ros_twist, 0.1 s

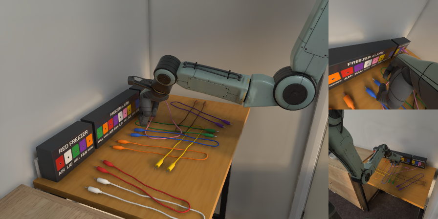R 632 60 37, 18 21 -96, 58 -81 -6, 8, tips 22 37 128, 24 75 131, 8 52 89, -13 48 80. Camera 131 798 494, 44 -80 -41, -88 -48 0

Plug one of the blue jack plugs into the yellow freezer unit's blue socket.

twist: {linear: {x: 0.013, y: 0.002, z: -0.046}, angular: {x: 0.00, y: 0.00, z: 0.00}}
gripper: {position: 0.008}
thumb: {thumb_x: 0.000, thumb_y: 0.000, thumb_z: 0.000}
index: {index_x: 0.000, index_y: 0.000, index_z: 0.000}
middle: {middle_x: 0.000, middle_y: 0.000, middle_z: 0.000}
ring: {ring_x: 0.000, ring_y: 0.000, ring_z: 0.000}
